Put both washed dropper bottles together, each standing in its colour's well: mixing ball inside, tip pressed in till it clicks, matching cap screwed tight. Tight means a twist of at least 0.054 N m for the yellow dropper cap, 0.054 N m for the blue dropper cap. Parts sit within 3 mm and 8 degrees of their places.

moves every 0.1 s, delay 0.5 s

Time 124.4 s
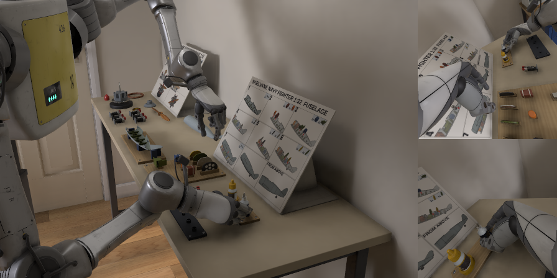C522 R518646489558550564574500433009t516533634i517566635m507548568r489546560e414630408 L496622562500600500425500566021t514476634i517423635m507453580r489457571e449511631

Rt499521493 L495509542501487501500
Rt499521493 L500510538500487501500
Rt499521493i504480492 L512513537499486500500
Rt499521493 L527516536499484500500
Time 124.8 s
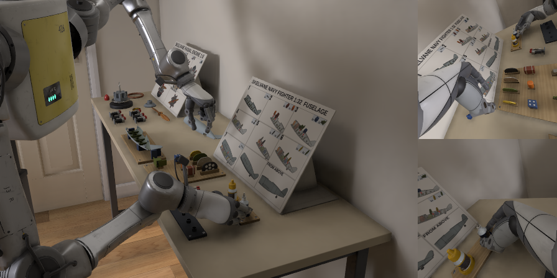C522 R518646489558550564574500433009t516533634i517567635m507548568r489546560e415630408 L489625584501600499414501551021t514476634i517423635m507453580r489457571e425514639

R500501499t499521493 L539517526500486500500
Rt499521493 L543515514500490501500e530518499
R499501499t499521493i502480493 L540512506501494500500
Rt499521493 L533510502501496499500
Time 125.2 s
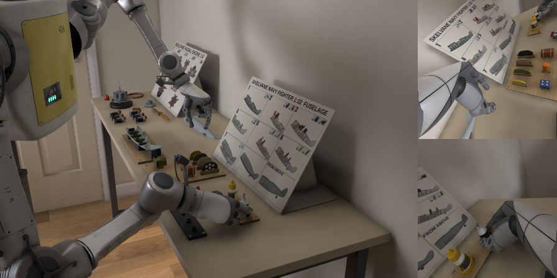C522 R518646489558550564574500433009t516533634i517567635m507548568r489546560e415630408 L488629602500600500406500533021t514476634i517423635m507453580r489457571e418512640

R499502499t499521493 L527506499
Rt499521493 L520504499
R499501499t499521493 L511502499
Rt499521493
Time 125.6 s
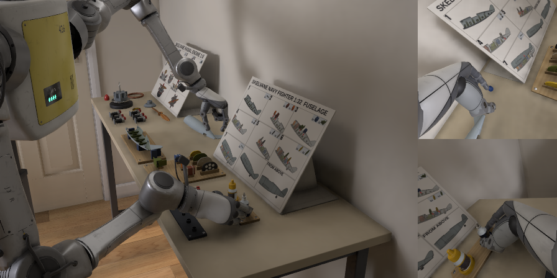C522 R518646489558550564574500433009t516532634i518566635m507548568r489546560e415630408 L504636611499600498401499516021t514476634i517423635m507453580r489457571e429518640

Rt499521493 L500499499
R499502499t499521493
Rt499521493
Rt499521493
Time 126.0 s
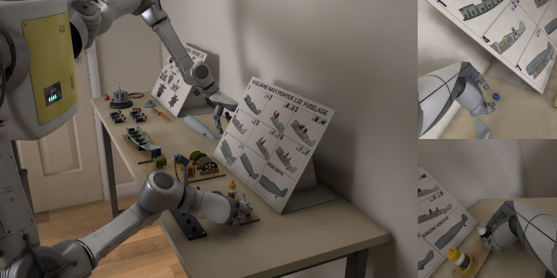C522 R518646489558550564574500433009t516533634i517567635m507548568r489546560e414630408 L514639612499600499401500514021t514476634i517423635m507453580r489457571e437523638

Rt499521493
Rt499521493
Rt499521493
Rt499521493
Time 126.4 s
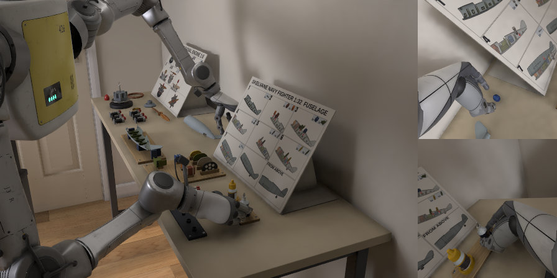C522 R518646489558550564574500433008t516533634i517567635m507548568r489546560e414630408 L515640611500600499401500514021t514476634i517423635m507453580r489457571e438524638

Rt499521493
Rt499521493 L500498498
Rt499521493
Rt499521493
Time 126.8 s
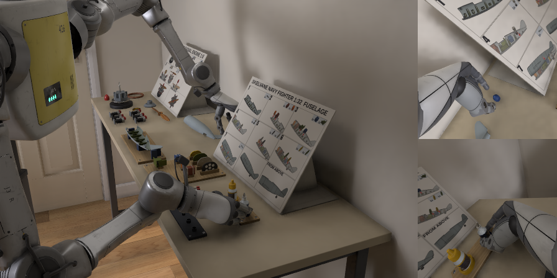C522 R518646489558550564574500433008t516533634i517567635m507548568r489546560e414630408 L515640611500600499401500514021t514476634i517423635m507453580r489457571e438524638

Rt499521493
Rt499521493
Rt499521493 L500501499
Rt499521493 L501507499
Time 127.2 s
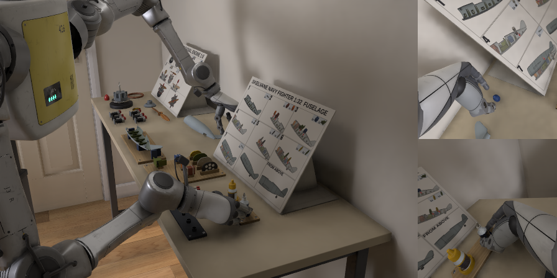C522 R518646489558550564574500433008t516533634i517567635m507548568r489546560e414630408 L515640611500600499401500514021t514476634i517423635m507453580r489457571e438524638

Rt499521493 L501513498501500500500
Rt499521493 L502517498
Rt499521493i503479492 L502516498
Rt499521493 L501513498
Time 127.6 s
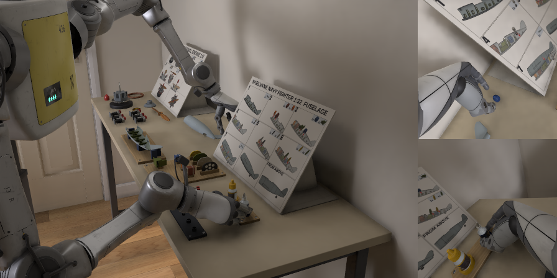C522 R518646489558550564574500433008t516533634i517567635m507548568r489546560e414630408 L515640611500600499401500514021t514476634i517423635m507453580r489457571e438524638

Rt499521493 L501507499
Rt499521493
Rt499521493 L499500499
Rt499521493 L499499499
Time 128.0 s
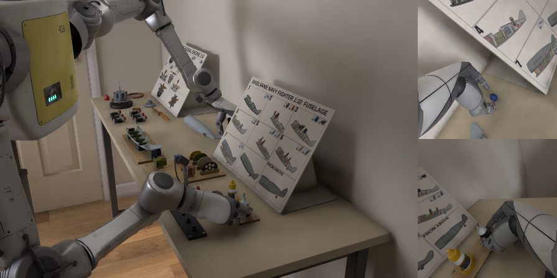C522 R518646489558550564574500433009t516533634i517567635m507548568r489546560e414630408 L516646611500600500401500514021t514476634i517423635m507453580r489457571e441528638

Rt499521493
Rt499521493 Lt501497500i500501500
Rt499521493 Lt501495500i500503500
Rt499521493
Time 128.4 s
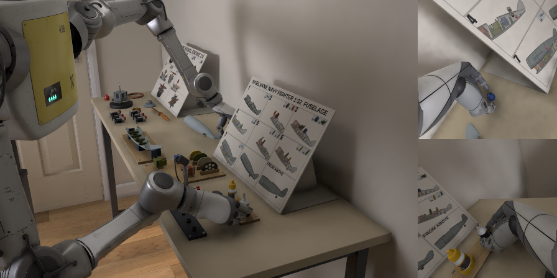C522 R518646489558550564574500433008t516533634i517567635m507548568r489546560e414630408 L517649611500600500401500514021t514476634i517423635m507453580r489457571e442532637

Rt499521493 Lt501496500i500503500
Rt499521493 Lt501497500i500503500
Rt499521493 Lt500497500i499503500
Rt499521493 Lt500497500i499503500
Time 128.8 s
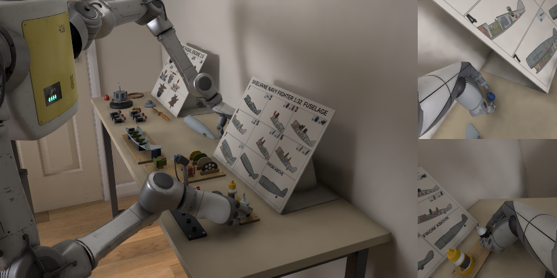C522 R518646489558550564574500433008t516533634i517567635m507548568r489546560e414630408 L517649611500600500401500514020t514474634i517423635m507453580r489457571e442532637

Rt500521493 Lt501497500i500504500
Rt500521493 Lt500497500i500504500
Rt500521493 Lt500497500i500504500
Rt500521493 Lt500497500i500504500
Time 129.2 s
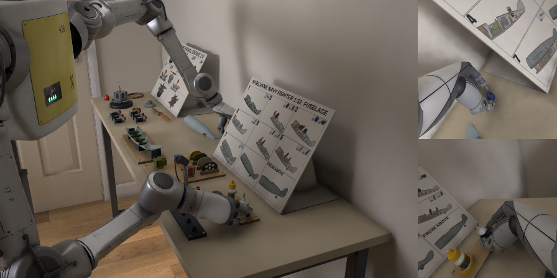C522 R518646489558550564574500433008t516533634i517567635m507548568r489546560e414630408 L517649611500600500401500514014t515470634i517426635m507453580r489457571e442532637

Rt500521493 Lt500497500i500504500
Rt500521493 Lt501497500i501505500
Rt500521493 Lt500498499i500502499
Rt500521493 Lt500494498i501506498m500500498r500500498
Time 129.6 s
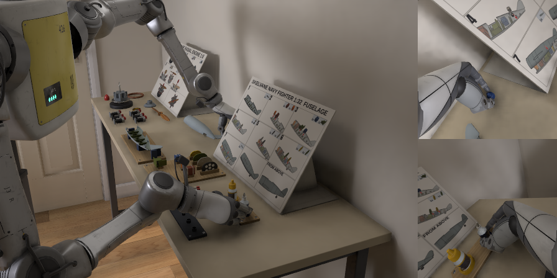C522 R518646489558550564574500433008t516533634i517567635m507548568r489546560e414630408 L517649611500600500401500514008t516466634i516431635m507453580r489457571e442532637

Rt500521493 Lt500491497i501509497m500500496r500500497
Rt500521493 Lt501491497r500500497
Rt500521493 Lt500491497m500500497r500500497
Rt500521493 Lt500491498m500500497r500500497
Rt500521493 Lt500491498m500500497r500500497
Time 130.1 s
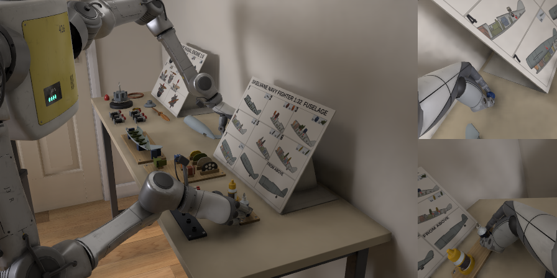C522 R518646489558550564574500433008t516533634i517567635m507548568r489546560e414630408 L517649611500600500401500514005t516464634i517434636m507453580r489457571e442532637

Rt500521493 Lt500491498m500500497r500500497
Rt500521493 L498494499t500491497m500500497r500499497
Rt500521493 L497484499
Rt500521493 L491474499t500491497m500500497r500499497
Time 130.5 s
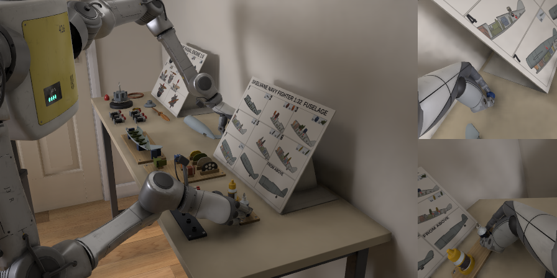C522 R518646489558550564574500433008t516533634i517567635m507548568r489546560e414630408 L517649611500600500401500514004t516464634i517435635m507452577r489457569e442532637

Rt500521493 L479467499
R499501499t500521493 L466467497500502500500t500491498m500500497r500499498
Rt500521493 L455470492500505500500
Rt500521493 L453475483500508501500
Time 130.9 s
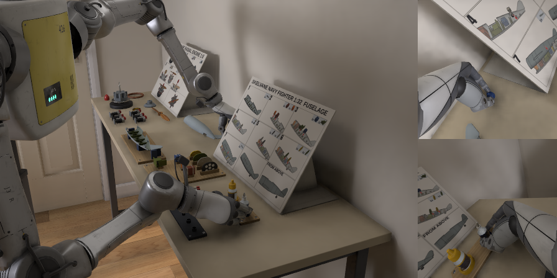C522 R518646489558550564574500433008t516533634i517567635m507548568r489546560e414630408 L517648611500600500401500514004t516463634i517435635m507452573r489456564e442531637

Rt500521493 L460479468500510501500t500491497m500499499r500499499
R500502499t500521493 L475483454499513500500
Rt500521493 L491487446499515500500
Rt500521493 L504490443500516501500
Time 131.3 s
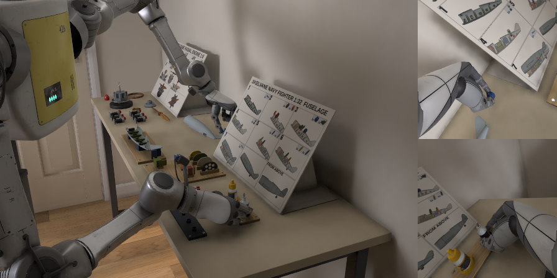C522 R518646489558550564574500433009t516533634i517567635m507548568r489546560e414630408 L511638611500600500401500514004t516463634i517434635m507452570r489455562e433520639

Rt500521493 L511492441500516501500
Rt500521493 L514493442500515500500
Rt500521493 L517492443500512500500
Rt500521493 L518492444500508500500
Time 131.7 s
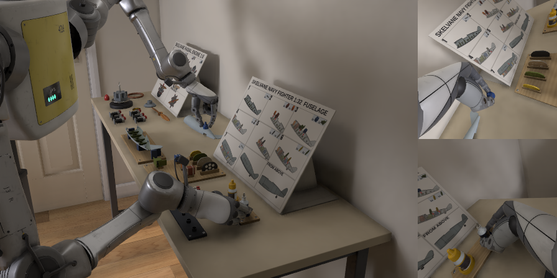C522 R518646489558550564574500433008t516533634i517567635m507548568r489546560e414630408 L493627599501600501404500528004t516463634i517434635m507451568r489454560e421513640

Rt500521493 L519493444500503499500
Rt500521493 L519493444500498499500
Rt500521493 L519493444500492499500
Rt500521493 L519492443500487499500e557511466
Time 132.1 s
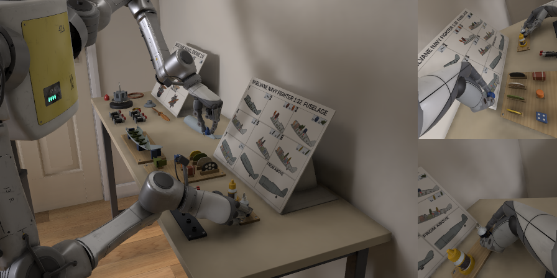C522 R518646489558550564574500433009t516533634i517567635m507548568r489546560e414630408 L496625578500600500412499547004t516463634i517434635m507451568r489454560e433516638

Rt500521493 L518492443500482499500e559512457
Rt500521493 L517492443500478499500e560510447
Rt500521493i503480493 L516493443500475499500
Rt500521493 L516493442500474499500
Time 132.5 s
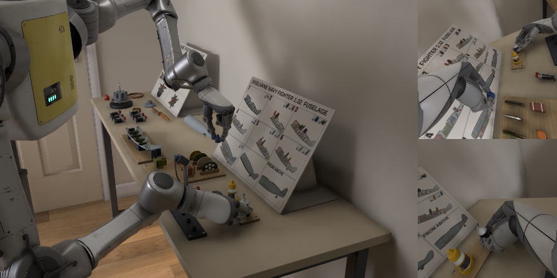C522 R518646489558550564574500433009t516533634i517567635m507548568r489546560e414630408 L505622552499600500416499554004t516463634i517434635m507451568r489454560e454520631

R499501499t500521493 L514495441500474499500e548511427
Rt500521493 L511497443500477499500e539509426
Rt500521493 L507502447501481499500e530512430
Rt500521493 L504509456501486499500e521514441
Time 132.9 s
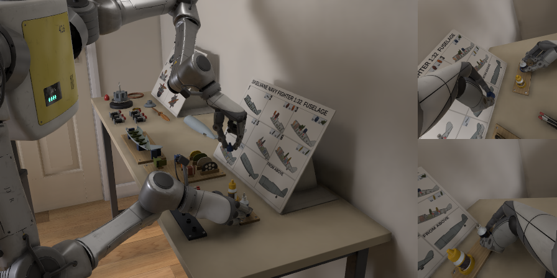C522 R518646489558550564574500433009t516533634i517567635m507548568r489546560e414630408 L512619529499600500405499532004t516463634i517434635m507451568r489454560e478524613

Rt500521493 L501519470500491499500
Rt500521493 L500524483500495499500
Rt500521493 L499522494
Rt500521493 L499516499
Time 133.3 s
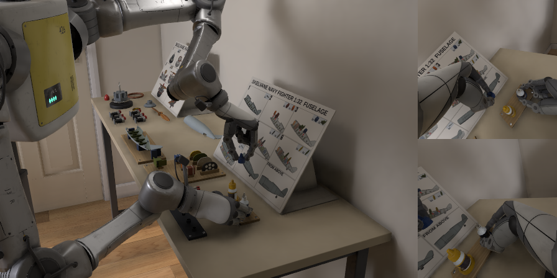C522 R518646489558550564574500432009t516533634i518567635m507548568r489546560e414631408 L518618505499600499400499497004t516463634i517434635m507451568r489454560e497529585

Rt500521493
Rt500521493
Rt500521493
Rt500521493
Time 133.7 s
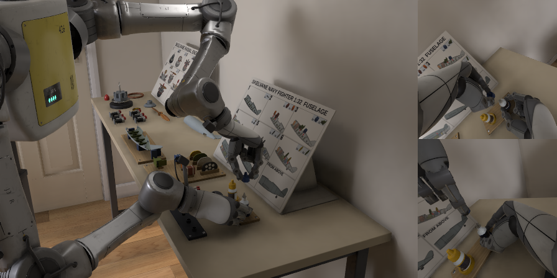C522 R518646489558550564574500433009t516533634i518567635m507548568r489546560e414631408 L519625491499600501402499482004t516463634i517434635m507451568r489454560e503536567

Rt500521493
Rt500521493
Rt500521493
Rt500521493
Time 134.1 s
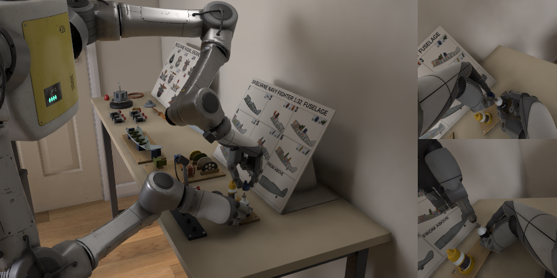C522 R518646489558550564574500433009t516533634i518567635m507548568r489546560e414630408 L519629491500600501402500482004t516463634i517434635m507451568r489454560e504540566

Rt500521493
Rt500521493
Rt500521493 L499500500
Rt500521493
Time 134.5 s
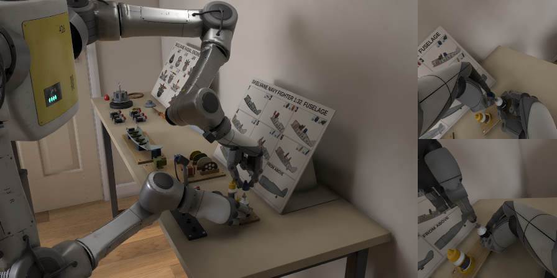C522 R518646489558550564574500433009t516533634i518567635m507548568r489546560e414630408 L519629491500600500402500482004t516463634i517434635m507451568r489454560e504540566

Rt500521493
Rt500521493
Rt501521493
Rt501521493 L499500500
